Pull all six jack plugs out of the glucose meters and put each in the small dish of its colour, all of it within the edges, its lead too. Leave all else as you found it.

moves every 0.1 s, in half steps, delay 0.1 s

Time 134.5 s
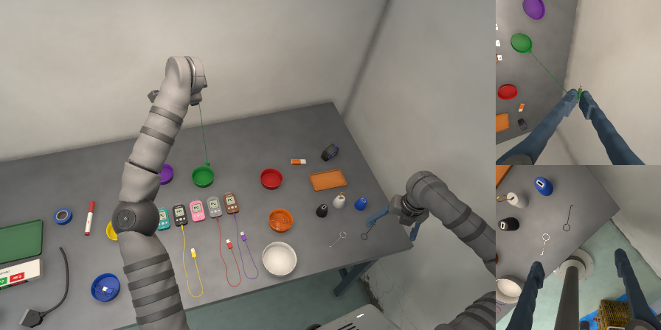C555 R627762370500600500595500468124e683718312 L469689446495579561474440576004e449677335

hold
hold
hold
hold
hold
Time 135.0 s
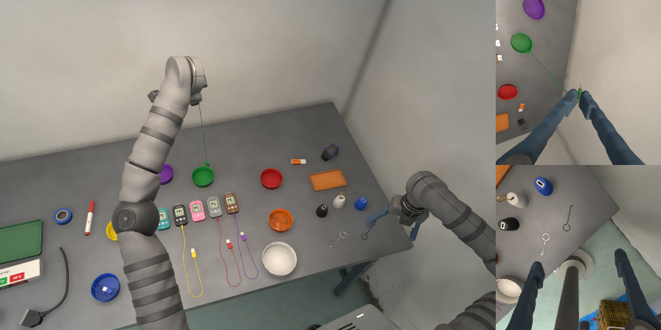C555 R627762370500600500595500468124e683718312 L469689446495579561474440576004e449677335

hold
hold
hold
hold
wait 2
L496500489
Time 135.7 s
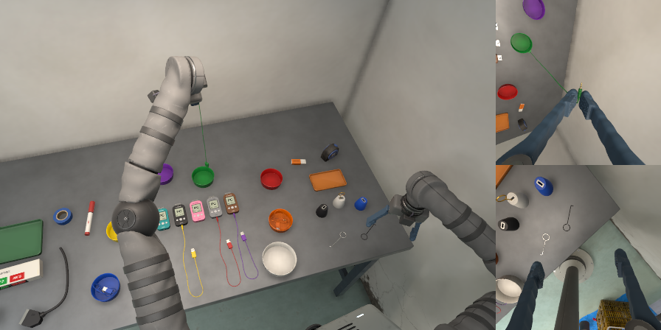C555 R627762370500600500595500468124e683718312 L469689446495579561474440576004e449677335

L495502481
L494512482
L497524492
L500540500
L500550500498500499500
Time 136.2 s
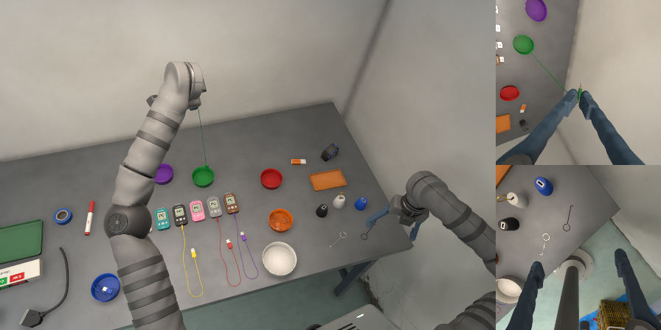C555 R627762370500600500595500468124e683718312 L468693443495579561474440576004e444679334

L498562495494500498500
L494564484492500499500
L486548451487500499500
L476526414486500498500
L461516372486500498500
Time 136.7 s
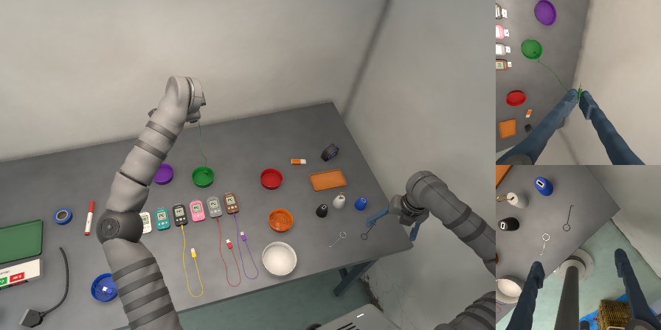C555 R627762370500600500595500468124e683718312 L466704437496582557474444579004e435684331

L450520348484500497500
L446534342483500499500
L450544357481502498500
L462546395481500498500
L474544434481500498500
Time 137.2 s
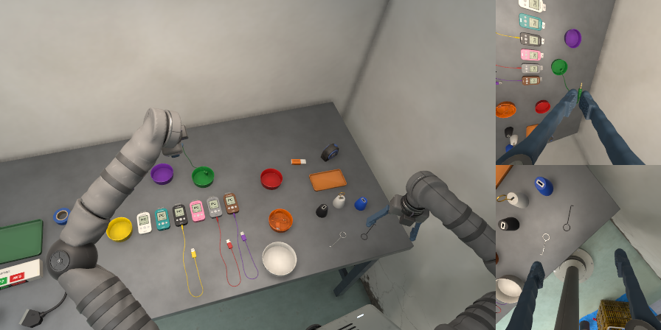C555 R627762370500600500595500468124e683718311 L457709409496587550473451583004e417687316

L486528468
L494514489
hold
hold
L500500500
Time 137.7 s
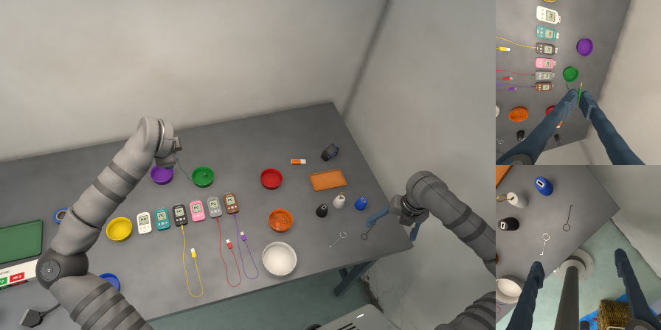C555 R627762370500600500595500468124e683718312 L454714403497590544473457586004e412689312

hold
hold
hold
hold
hold
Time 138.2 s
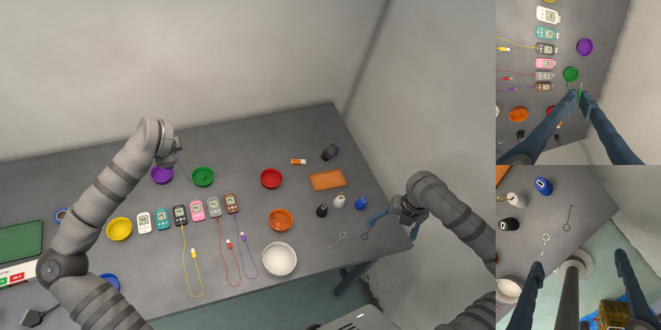C555 R627762370500600500595500468124e683718312 L454714403497590544473457586004e412689312

hold
hold
hold
hold
hold
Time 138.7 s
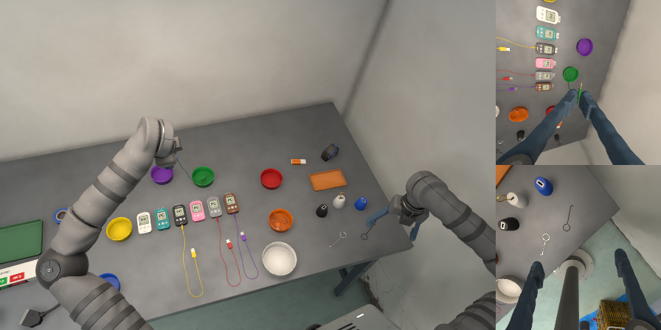C555 R627762370500600500595500468124e683718312 L454714403497590544473457586004e412689312

hold
hold
hold
hold
hold
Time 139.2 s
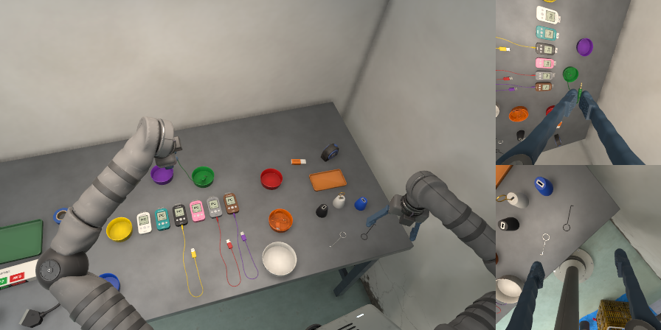C555 R627762370500600500595500468124e683718312 L454714403497590544473457586004e412689312

hold
hold
L494500504
L461500529508500501500
L425502559515500500500
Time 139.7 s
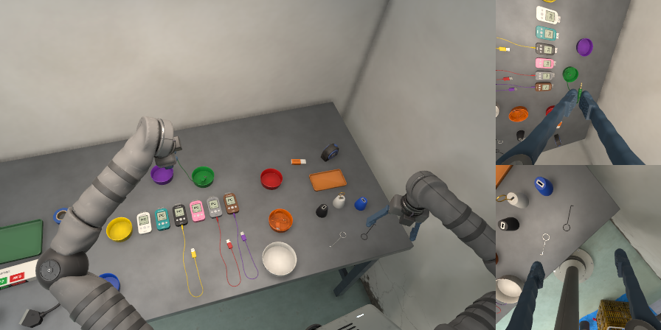C555 R627762370500600500595500468124e683718312 L453714404497590544473456586004e412689312

L403502589522500501500
L408502609523500501500
L431502625527500503500
L454502637526500505500
L482500644527508509500
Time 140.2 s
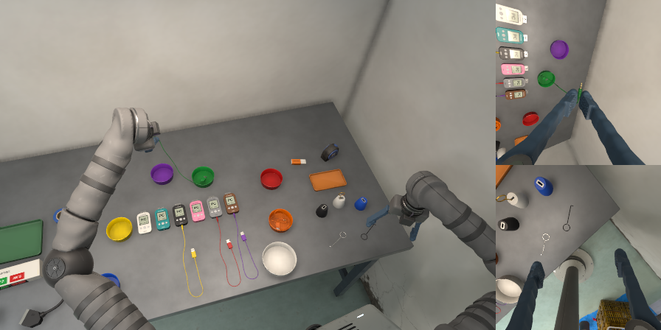C555 R627762370500600500595500468124e683718312 L437714424497583556474445579004e413693314

L509498647525516517500
L540498641525522522500
L565500632526524526500
L587508622526522526500
L600516612525522528500
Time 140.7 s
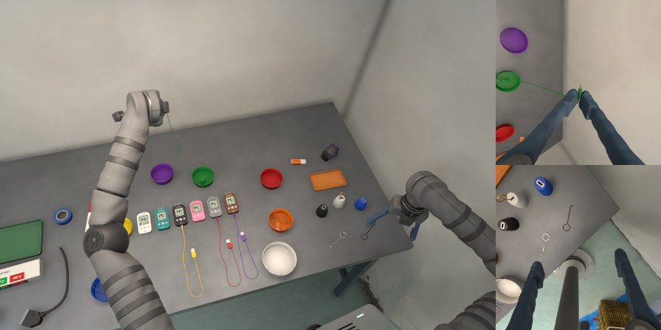C555 R627762370500600500595500468124e682718312 L443714456495571571494429570004e433696332

L616522595517522527500
L628524572511522526500
L641524543504522526500
L646526515502522527500
L642526484500522526500
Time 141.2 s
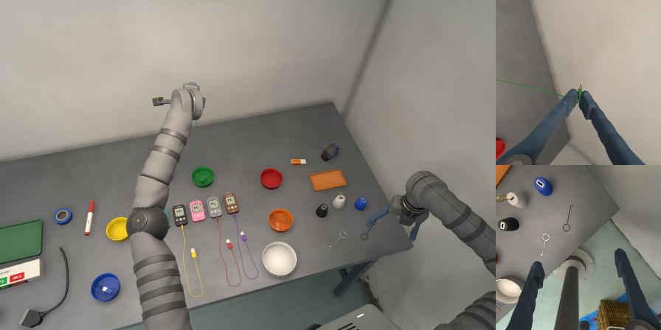C555 R627762370500600500595500468124e682718312 L467719470494564576516425564004e450698341

L634530457497524527500
L615538430490532533500
L596544408484542543500
L571550391479548550500
L549554380475552553500
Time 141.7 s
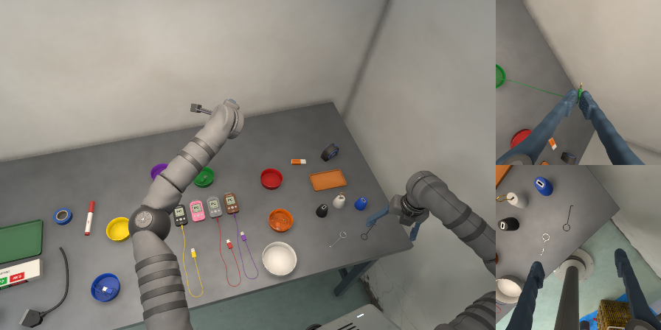C555 R627762370500600500595500468124e683718312 L494727456495567574553439559004e449698341

L524556373476552551500
L500556372474554550500
L475558376475556548500e422472454
L457554388477554544500
L460540420482540532500
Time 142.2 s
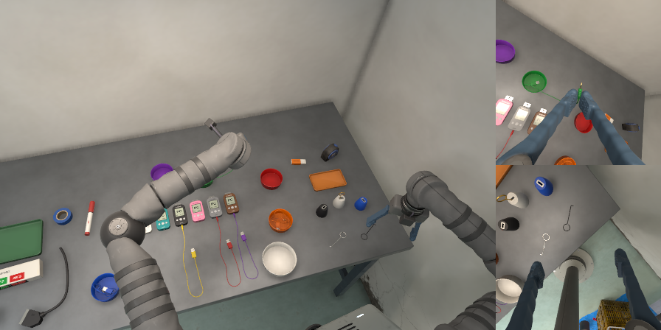C555 R627762370500600500595500468124e683718312 L495738432495575566587470540004e438694335

hold
hold
hold
hold
hold
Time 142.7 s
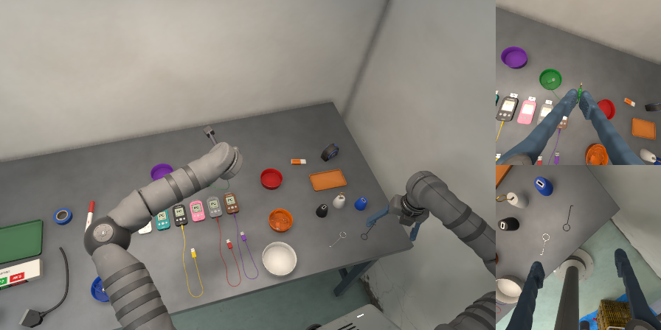C555 R627762370500600500595500468124e683718312 L491742424496579561594482530004e431692330

L500500500
hold
hold
hold
L465518474498518514500
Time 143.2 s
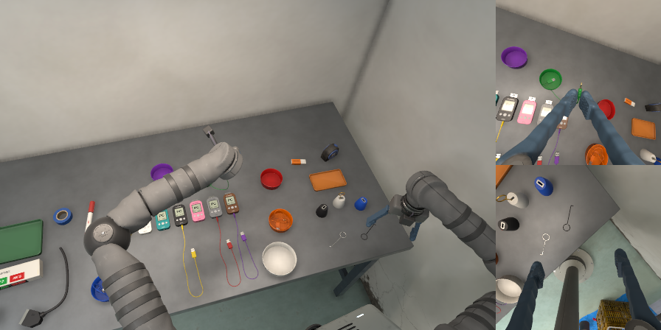C555 R627762370500600500595500468124e683718312 L491742424496579561594482530004e430692330

L432538451497534527500
L396554443498548536500
L384560455496552540500
L378562480496554540500
L374562505495552541500
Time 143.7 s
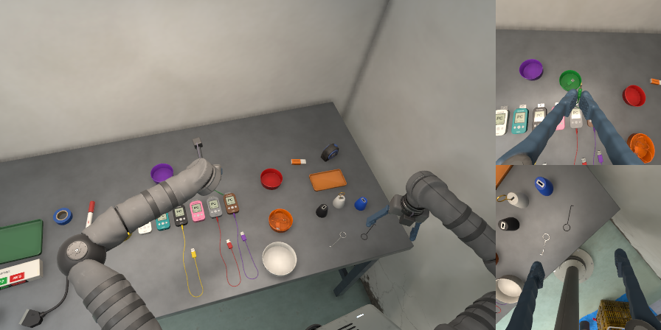C555 R627762370500600500595500468124e683718312 L474751416496579562600503503004e418694320

L376564530496552540500
L386564553498552540500
L400566577498552540500e506520511
L414566594500552541500
L439566607500552541500
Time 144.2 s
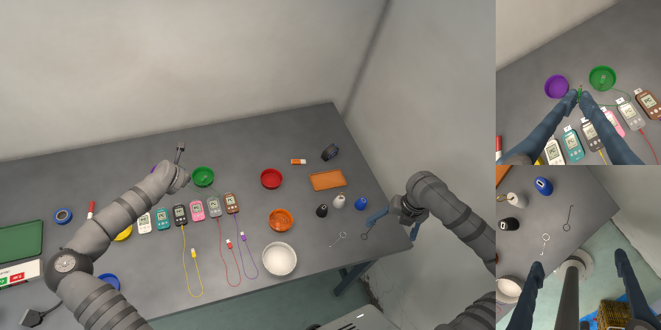C555 R627762370500600500595500468124e683718312 L448766427496579561586533462004e412700315

L465568613499554543500
L492568614498562549500
L516568611498570556500
L537570603498576560500
L555570591497578562500
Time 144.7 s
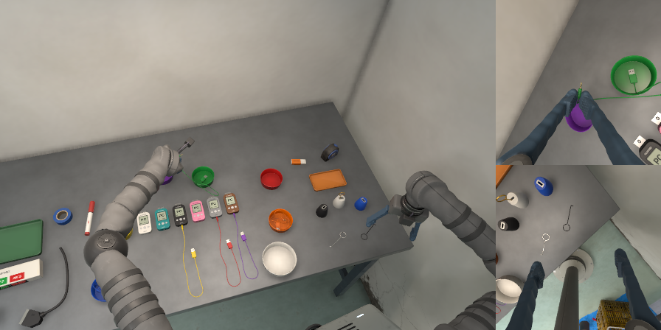C555 R627762370500600500595500468124e682718312 L446781451496580560543556429004e431709332

L575564569497578562500
L588556544497580562500
L586548508488580564500
L574544479478578567500
L556538455468578569500
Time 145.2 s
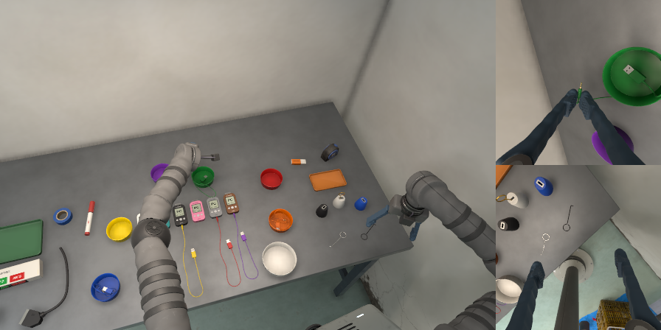C555 R627762370500600500595500468124e682718312 L461793458494581558470554421004e451717342

L544536438463578567500
L529540427459580565500
L520542428460578559500
L509534447470556539500
L504518471
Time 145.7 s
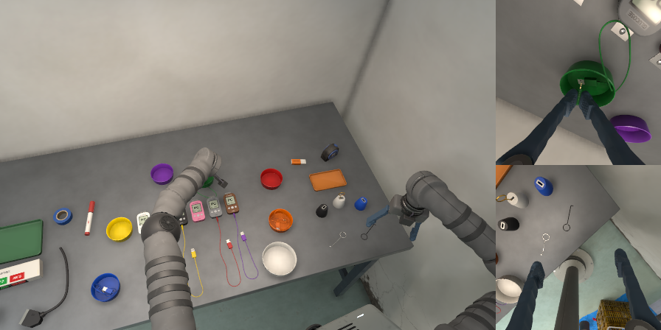C555 R627762370500600500595500468124e683718312 L468801445483589542416509447004e455713343

L502506490493508506500
hold
hold
hold
L499466502501498498500
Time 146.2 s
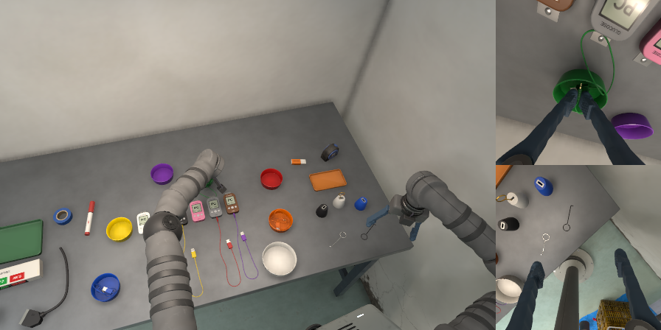C555 R627762370500600500595500468124e683718312 L468802444482590540414505450004e456713344

L499432502502490494500
L497396501510462481500
L499386497518428464500
L497390497523404451500
L499400497526392444500
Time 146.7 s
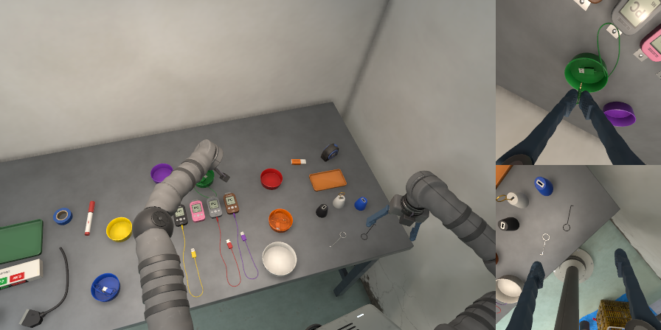C555 R627762370500600500595500468124e683718312 L468783444483589542438524425004e450701341

L496412498525388441500
L496416498526388439500
L496418498524388439500
L498418499525388437500
L498418499523388436500
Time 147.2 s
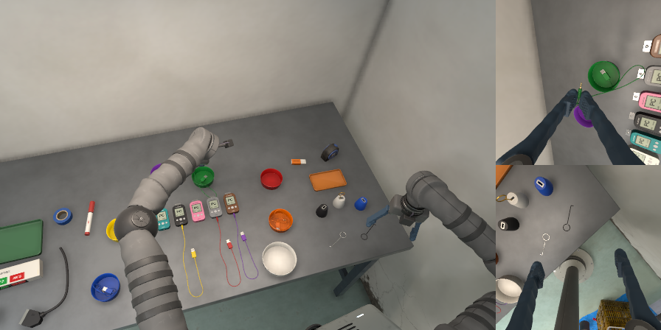C555 R627762370500600500595500468124e683718312 L467766443486588546516548414004e445694338

L496418498524390434500
L496418498524390434500
L496418498522390433500
L498416499521392431500
L498418499519392430500
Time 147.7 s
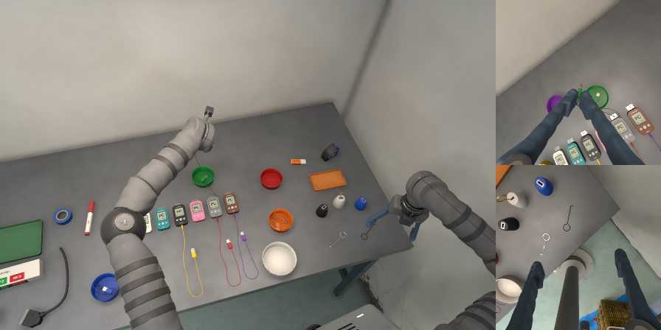C555 R627762370500600500595500468124e683718312 L467747443489585551593527476004e439688334

L496418498520392428500
L496416498520392428500
L496416498518394427500
L496416498517396425500
L498416499517396425500e496476489
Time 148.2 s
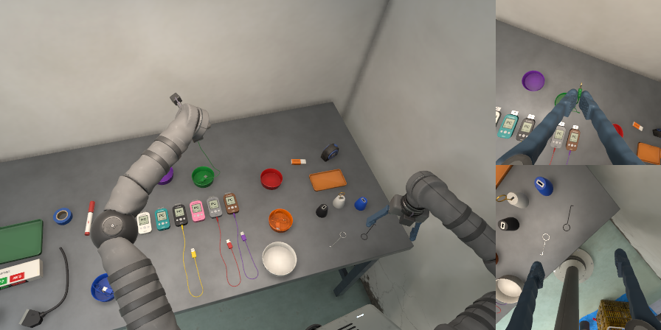C555 R627762370500600500595500468124e683718312 L466731443492583555587479545004e436685332

L498410499515396424500
L498402499515396424500
L498398499514398421500
L496402498514408428500
L498410499510422437500
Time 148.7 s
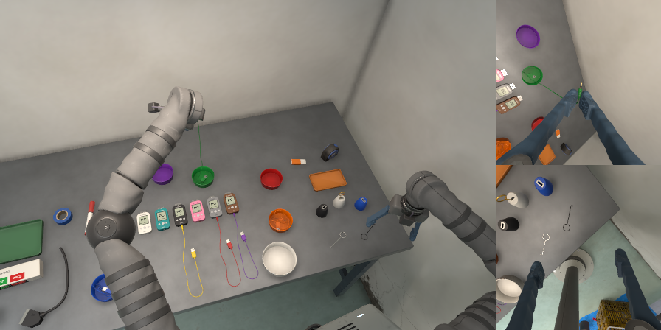C555 R627762370500600500595500468124e683718312 L465711443494580560511441580004e436680330

L500418500507450459500
L502422501
L503428503
L505436504
L506448507500498500500
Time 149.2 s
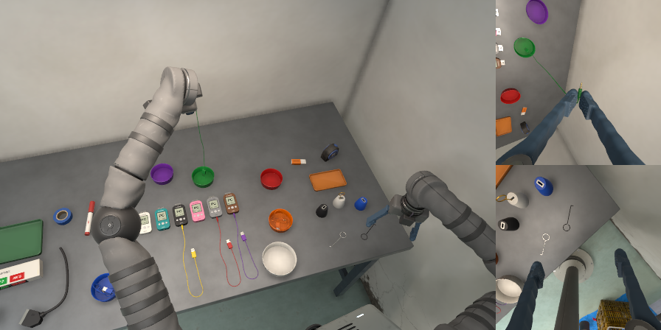C555 R627762370500600500595500468124e683718312 L465694443496579561474440576004e440674330

L506456507
L504466506
L506474507
L504482506
L506490507
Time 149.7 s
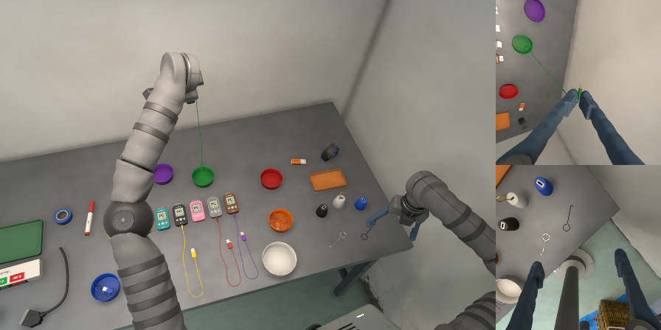C555 R627762370500600500595500468124e683718312 L467685444495579561474440576004e448669331

L504504506
L506516507
L506526507
L507528505
L504520502
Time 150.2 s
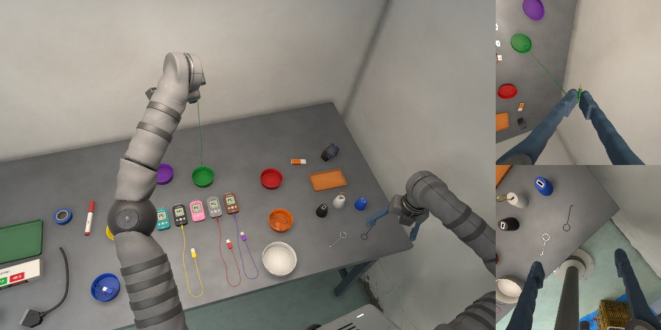C555 R627762370500600500595500468124e683718312 L468687445495579561474440575004e449669332

L502512501
hold
hold
hold
hold
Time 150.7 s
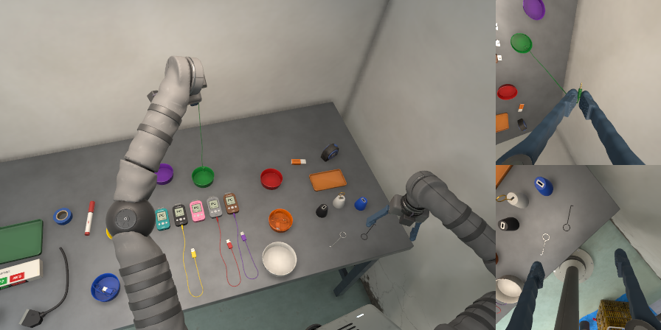C555 R627762370500600500595500468124e683718312 L468690446495579561474440575004e448671332

hold
hold
hold
hold
hold
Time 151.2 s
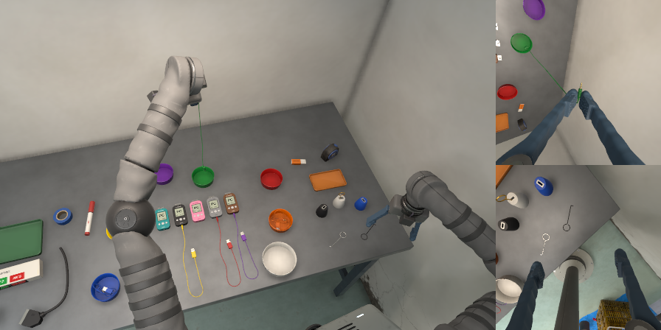C555 R627762370500600500595500468124e683718312 L468690446495579561474440575004e448671332

hold
hold
L503530503
L507560505
L504582500496500500500
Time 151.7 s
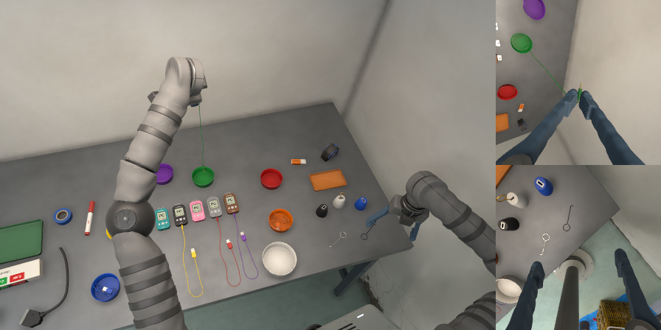C555 R627762370500600500595500468124e683718312 L469694446495579561474440575004e447673332

L499576487490502498500
L486550451487502499500
L474528413486500498500
L461518372486500498500
L452522349484500497500
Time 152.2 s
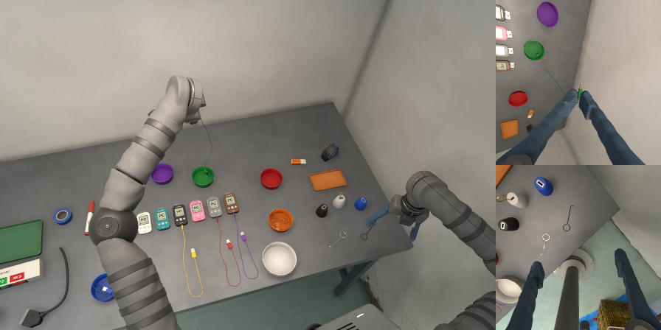C555 R627762370500600500595500468124e683718312 L466704437496582556474444579004e438676330

L447532345484500497500
L448542356481500498500
L461544394481500498500
L474542434481500498500
L487530468
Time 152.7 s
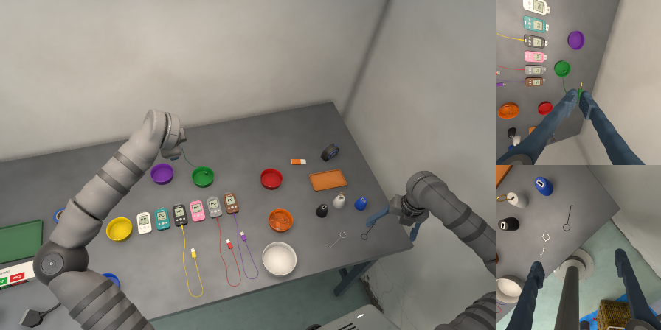C555 R627762370500600500595500468124e683718312 L456712408497588547473454585004e415679311

hold
hold
hold
hold
hold
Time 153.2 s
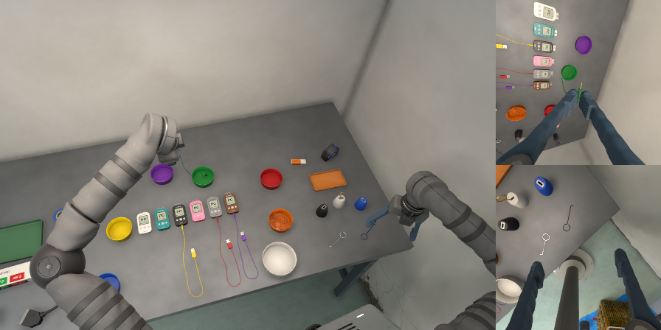C555 R627762370500600500595500468124e683718312 L456714406497590544473457586004e414679310

hold
hold
hold
hold
hold
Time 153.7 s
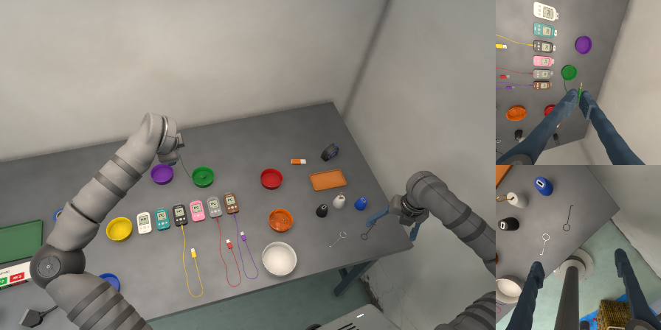C555 R627762370500600500595500468124e683718312 L456714406497590544473457586004e414679310

hold
hold
hold
hold
hold
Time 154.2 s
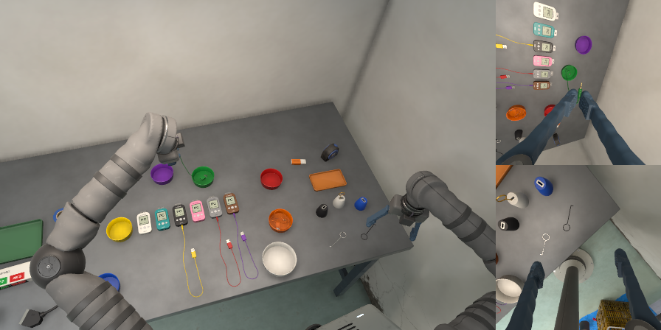C555 R627762370500600500595500468124e683718312 L456714406497590544473457586004e414679310

hold
hold
hold
hold
hold
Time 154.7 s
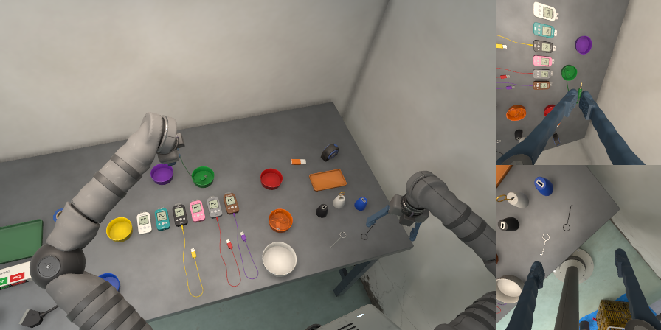C555 R627762370500600500595500468124e683718312 L456714406497590544473457586004e414679310

hold
L460500528508500501500
L422500560514500502500
L400502592522500501500
L407502610523500501500
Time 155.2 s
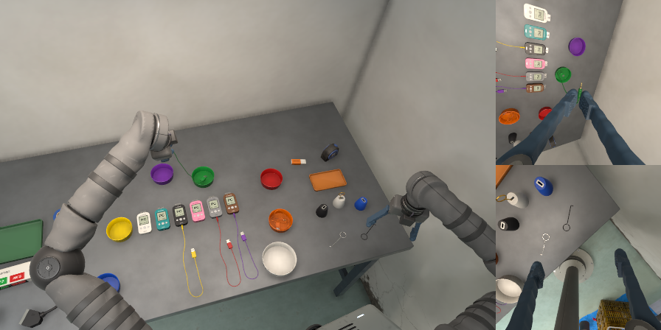C555 R627762370500600500595500468124e683718312 L446714414497587549473452584004e413682310

L431502625525500502500
L453500636526502505500
L482500644527508509500
L510498645528516516500
L542498642525522522500
